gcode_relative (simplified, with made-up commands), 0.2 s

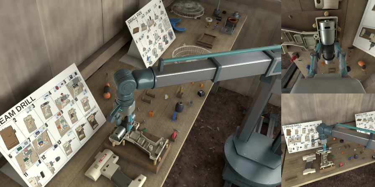R 717 -632 90, 0 0 -100, 0 -100 0, 37. Base. Camera 1345 -275 920, -67 -31 -67, -46 89 5

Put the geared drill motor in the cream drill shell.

G91 G1 X0.0 Y0.0 Z-0.6 A0.0 B0.0 C0.0 S0.0
